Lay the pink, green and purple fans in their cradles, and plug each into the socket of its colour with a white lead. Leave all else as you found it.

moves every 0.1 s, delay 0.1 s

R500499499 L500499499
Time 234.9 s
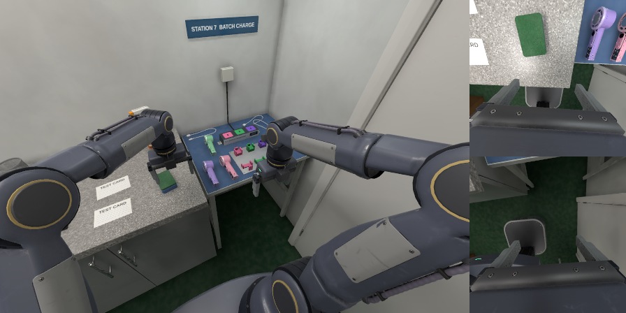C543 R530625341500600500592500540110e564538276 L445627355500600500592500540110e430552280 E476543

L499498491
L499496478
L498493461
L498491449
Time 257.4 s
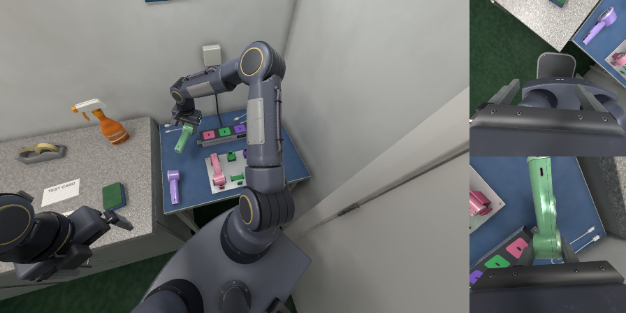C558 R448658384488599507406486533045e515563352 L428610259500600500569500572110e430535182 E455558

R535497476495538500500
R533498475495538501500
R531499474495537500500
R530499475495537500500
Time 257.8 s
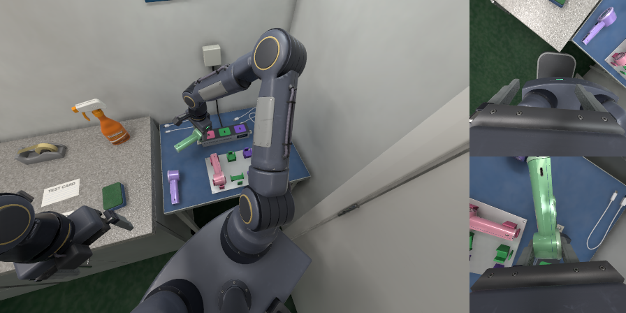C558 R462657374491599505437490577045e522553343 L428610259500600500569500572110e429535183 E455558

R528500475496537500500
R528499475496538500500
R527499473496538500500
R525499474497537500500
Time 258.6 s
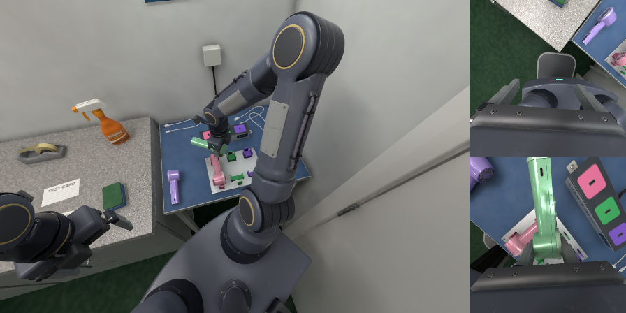C558 R485658353496600503545499589045e529539324 L427610259500600500569500572110e429535183 E455558

R524499473498538499500
R525500472498538499500
R526504472498537499500
R526509473498535499500
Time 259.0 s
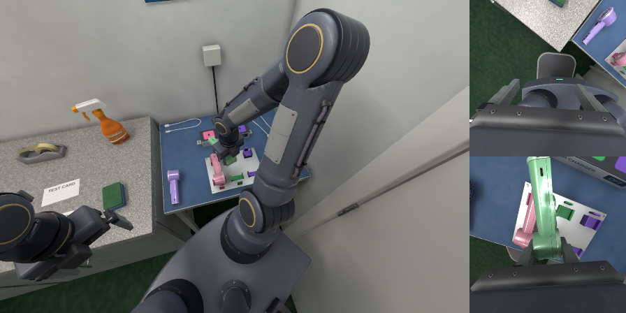C558 R494658343498600501581501559045e532536317 L427610259500600500569500572110e429535183 E455558

R521514479499527499500
R515517486500519499500
R507511493500509499500
R502503497
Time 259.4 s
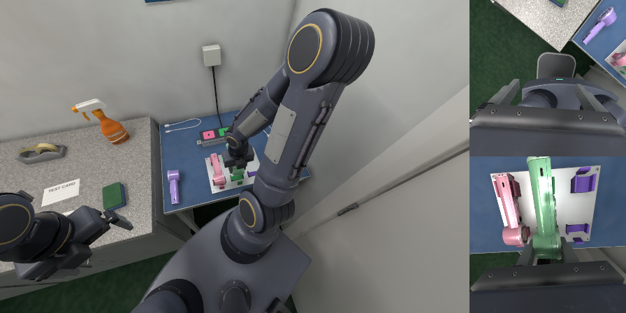C558 R502664335500600500596500527045e532535316 L427610259500600500569500572110e429535183 E455558

R500499499500500500500
hold
hold
R500508500
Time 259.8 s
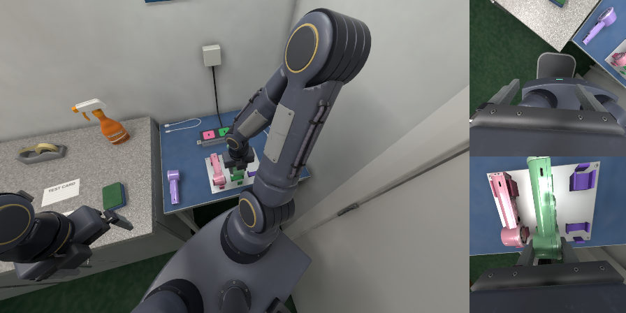C558 R502664335500600500597500526045e532536317 L427610259500600500569500572110e429535183 E455558

R500518500
R500524500e483513528
R500523500
R500519499
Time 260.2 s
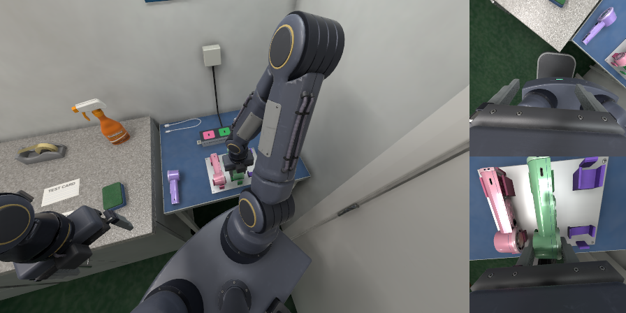C558 R502672335500600500596500526045e527539324 L427610259500600500569500572110e429535183 E455558

R500514499
R500508499
hold
hold
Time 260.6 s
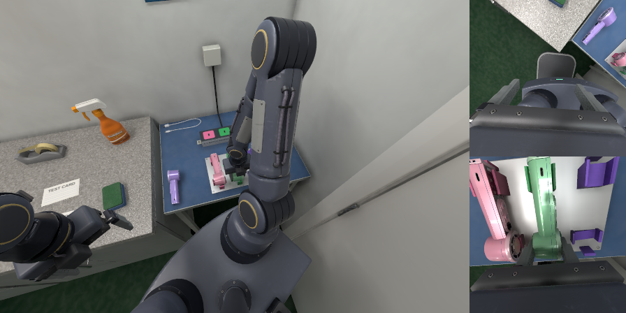C558 R502677335500600500596500526045e520543331 L427610259500600500569500572110e429535183 E455558

hold
R501500499500500500514
hold
hold
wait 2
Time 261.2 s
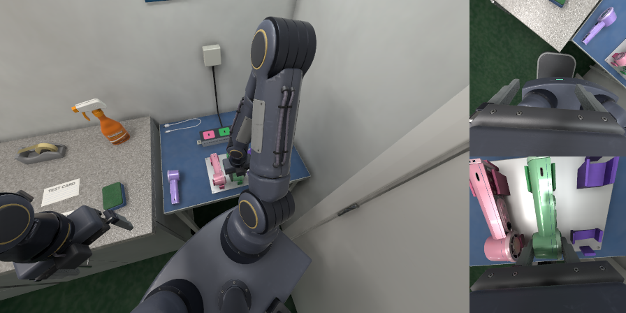C558 R502677335500600500597500526055e520543331 L427610259500600500569500572110e429535183 E455558

hold
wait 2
R500487500
R499474500500498500505
R495464499500488501500
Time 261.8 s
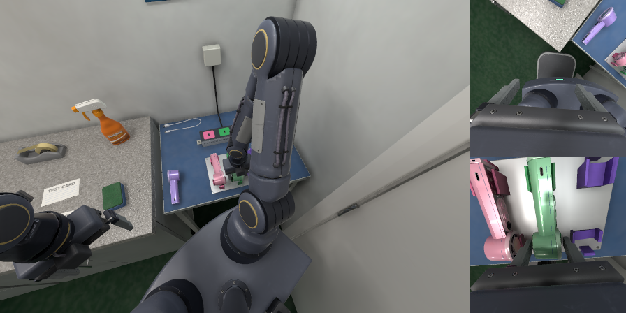C558 R502676335500600500596500526059e522542330 L427610259500600500569500572110e430535183 E455558

R488463497500477501500
R481468497501469501500
R476478497501466501500
R473486498501465502500
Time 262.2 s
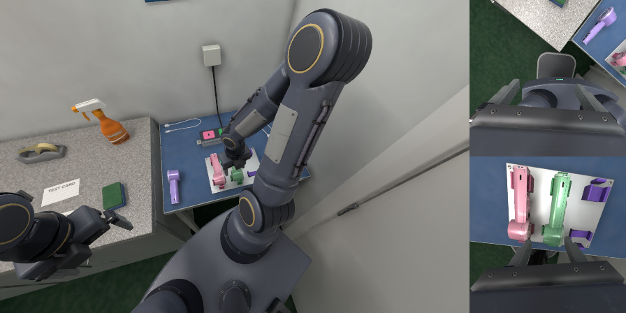C558 R497662335499600501586501552064e533536316 L427610259500600500569500572110e429535183 E455558

R473492498501465502500
R474496497502465501500
R475498497502465501500
R475499497502465501500
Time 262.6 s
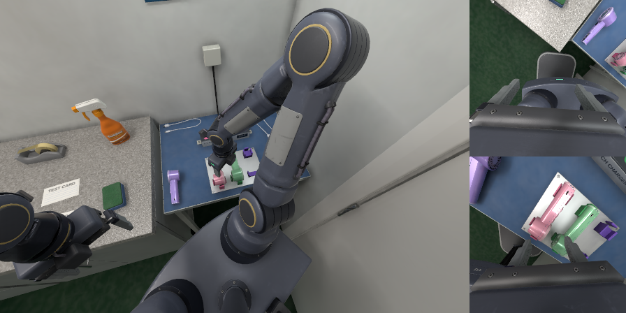C558 R486658334497600501550500587064e532536317 L427610259500600500569500572110e429535183 E455558

R476499497503465501500
R477499497503466501500
R476500497503465501500
R477500498503466501500
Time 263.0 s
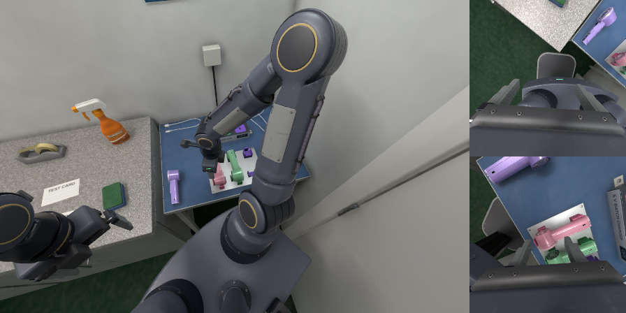C558 R476657333495600503502497600064e527538322 L427610259500600500569500572110e429535183 E455558

R477500497503465501500
R477499497503465501500
R477499497504465501500
R477499497504466501500
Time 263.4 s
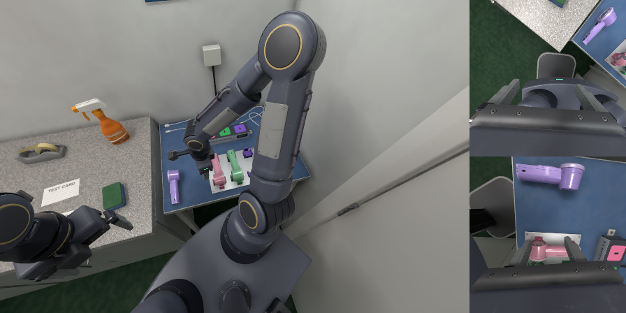C558 R465657332492600504447493585064e521541329 L427610259500600500569500572110e429535183 E455558

R477500497504466500500
R476500497504466500500e488511516
R474499497505465500500
R473500497505466500500
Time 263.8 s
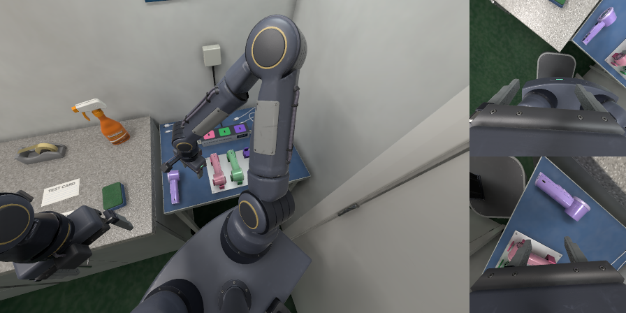C558 R456658331490599504417489554064e517544333 L427610259500600500569500572110e429535183 E455558

R472501497505466500500
R471504496505466500500
R471507496505467500500
R473510497504472500500
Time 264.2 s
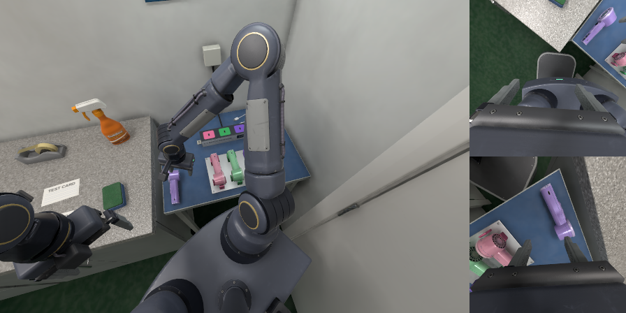C558 R443659330487599506401487501064e507551340 L427610259500600500569500572110e429535183 E455558

R478510497503479500500
R488507498502489500500
R497502499501496501500
hold
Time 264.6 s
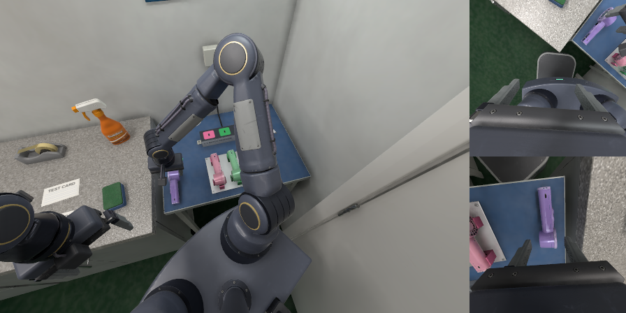C558 R435662329486599506404488476064e502555343 L428610259500600500569500572110e430535183 E455558

hold
R498508507500501500500
R495518514
R494528516
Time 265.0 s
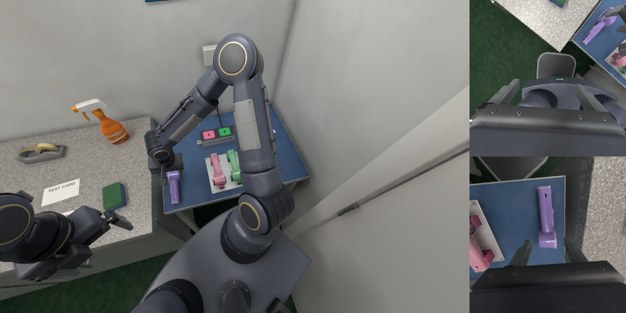C558 R435664330486599506404488475064e501556344 L428610259500600500569500572110e429535183 E455558

R494533512501501500500
R495531507e483521510
R497524502
R499512501
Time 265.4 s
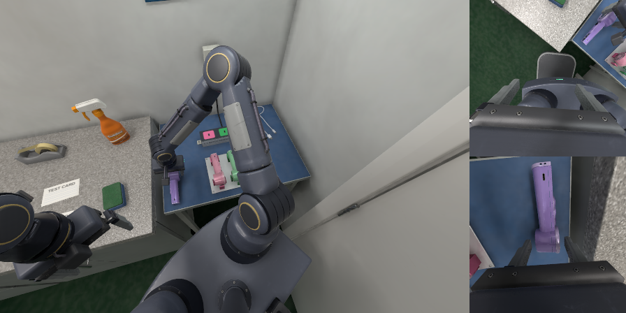C558 R432676335486599507404488476064e494564348 L428610259500600500569500572110e430535183 E455558

hold
hold
R501499499500500500460
R500499499500500500460
R500500499500500500460
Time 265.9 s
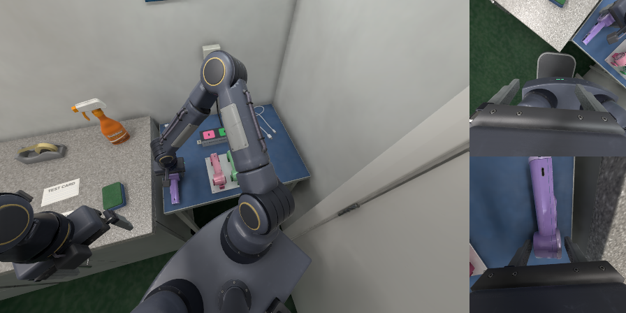C558 R432679336486599507404488476064e493566349 L428610259500600500569500572110e430535183 E455558

hold
R501499499500500500460
R501499499500500500490
R501499499500500500490
R501499499500500500490
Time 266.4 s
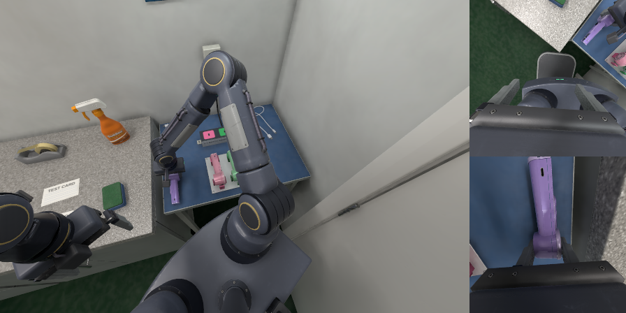C558 R432680335486599507404488476045e492566349 L428610259500600500569500572110e430535183 E455558

hold
hold
hold
R500499500
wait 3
R501486499
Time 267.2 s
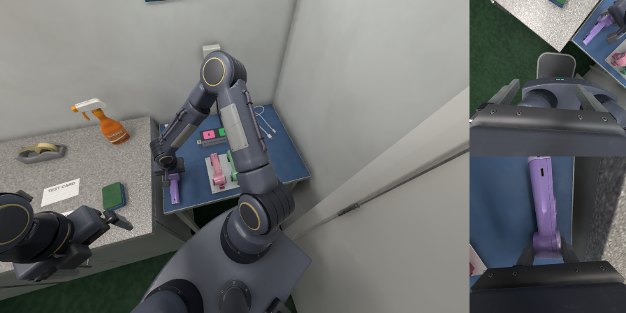C558 R432680335486599507404488476045e492566349 L428610259500600500569500572110e430535183 E455558

R503472500499501501500
R509460501498510501500
R518456503497521500500
R529461504495529500500
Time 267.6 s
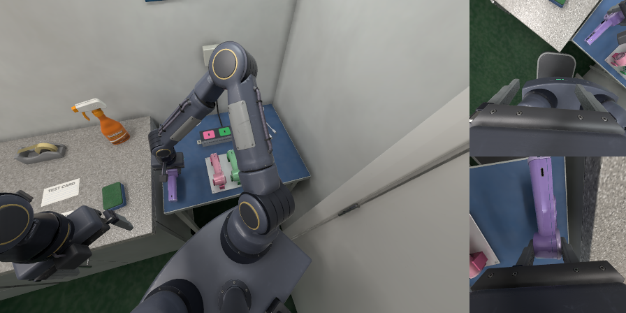C558 R434668336486599506402487486045e499560347 L428610259500600500569500572110e430535182 E455558

R538471504495533501500
R543482505495535501500
R545490504495536500500
R543497503494536500500
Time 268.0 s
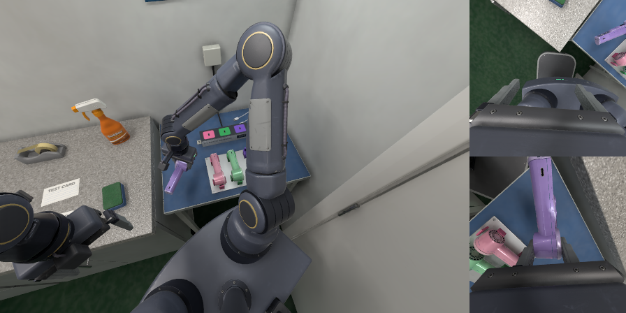C558 R452657338488599506409487539045e517546336 L428610259500600500569500572110e429535183 E455558

R542500502495536500500
R540500501495536500500
R539500500495536499500
R537500499496536499500
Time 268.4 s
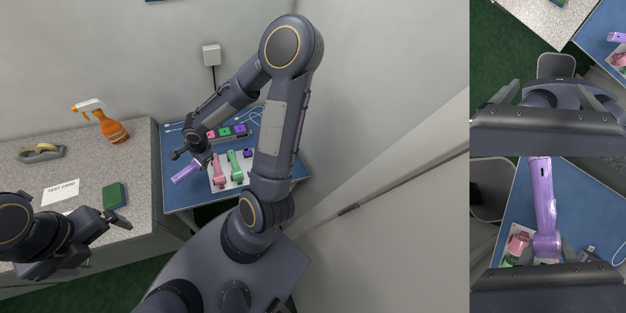C558 R466657339490599504436491576045e524542330 L427610259500600500569500572110e429535183 E455558

R536500499496535499500
R535499498496536500500
R534499498497536500500
R532499498497535499500
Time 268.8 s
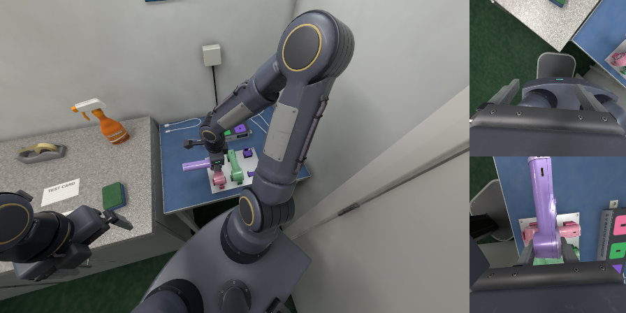C558 R482657339493600503489496599045e532537320 L427610259500600500569500572110e429535183 E455558

R532499498497535499500
R531499498497535499500
R532499498497536499500
R532499499498536499500
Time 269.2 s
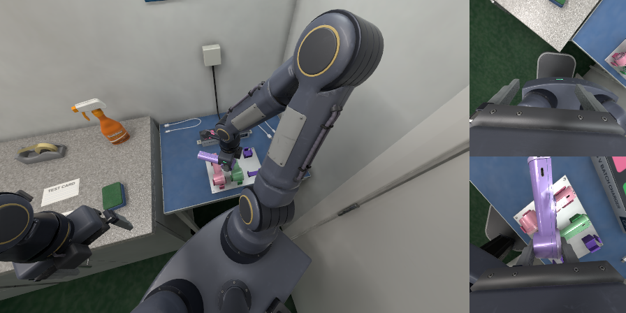C558 R496657338495600501539501592045e536535313 L427610259500600500569500572110e429535183 E455558

R532499500498536499500
R533499501498536498500
R534500502498535498500
R536505503499534498500
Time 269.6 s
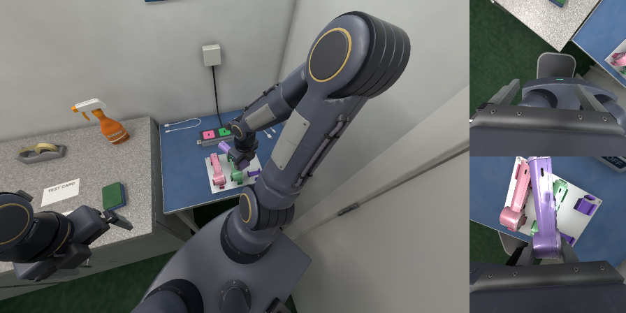C558 R507657339498600500576502565045e538534308 L427610259500600500569500572110e429535183 E455558

R535510504499532499500
R527514503499524499500
R517515502500515499500
R508510501
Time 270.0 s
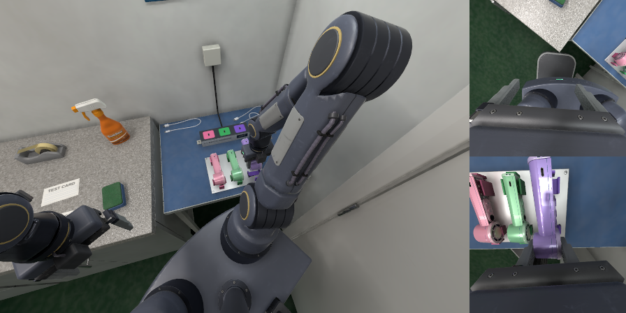C558 R520663341499600499596501528045e538534310 L427610259500600500569500572110e429535183 E455558

hold
R500499499501500500500
hold
hold
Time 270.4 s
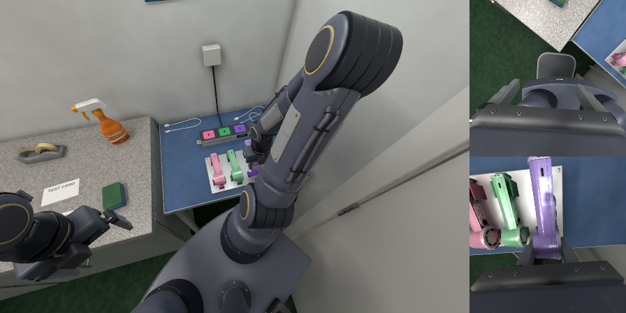C558 R521664341499600500597501526045e538535311 L427610259500600500569500572110e429535183 E455558

R500499500
hold
R500504499
R499513499
R500520499
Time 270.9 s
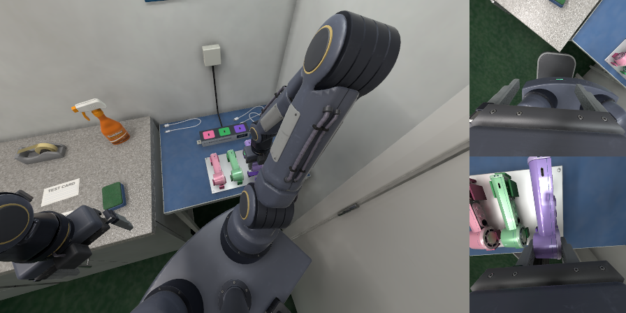C558 R521667341499600500596501526045e537536315 L427610259500600500569500572110e429535183 E455558

R500523500500500499500e496514532
R500521500e495514530
R500518499500500500500e493512525
R500511499e493508515
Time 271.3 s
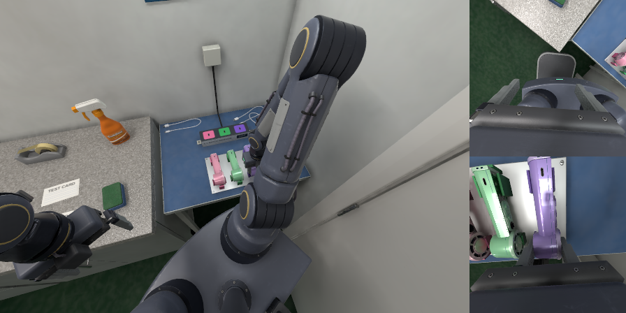C558 R521675341500600499596500526045e536541324 L427610259500600500569500572110e429535183 E455558

R500505499
hold
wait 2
R500499499
hold
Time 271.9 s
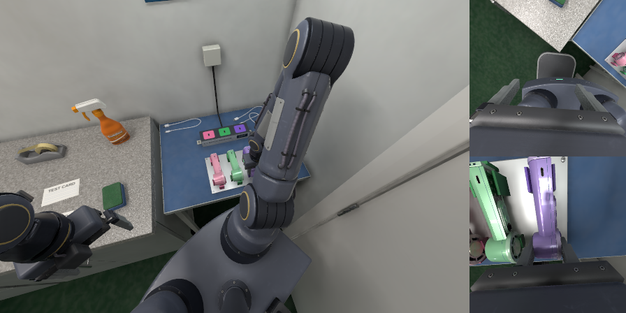C558 R521677341500600499597500526045e534542328 L427610259500600500569500572110e429535183 E455558

hold
hold
R500500500500500500514
hold
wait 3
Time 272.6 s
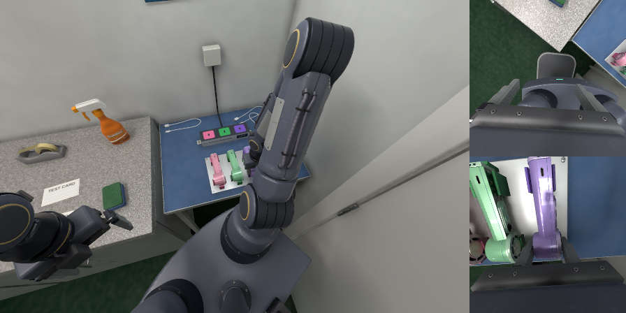C558 R521677341500600499597500526059e534542328 L427610259500600500569500572110e429535183 E455558

hold
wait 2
R500487499
R502474501500500500477
R507464511497499498500
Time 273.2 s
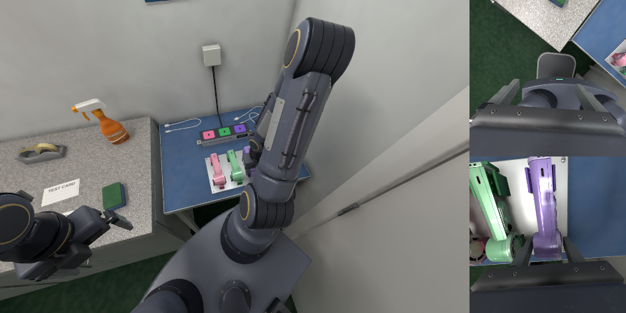C558 R521676341500600499596500526059e535541326 L427610259500600500569500572110e429535183 E455558

R512463524494497496500
R517473538490495495500
R522485549487494494500
R525496554485493493500
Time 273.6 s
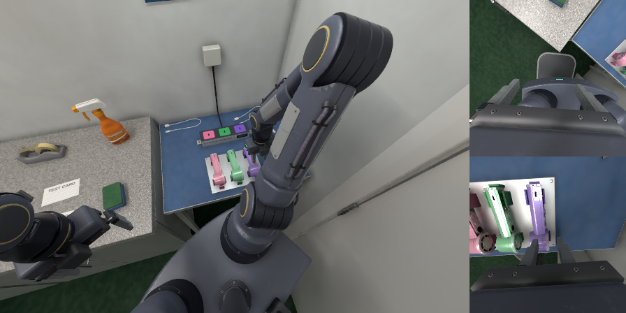C558 R525662350505600492595498530036e539537317 L427610259500600500569500572110e429535183 E455558

R525499554485493492500
R526500555484493492500
R526500554484493492500
R526501554484493493500
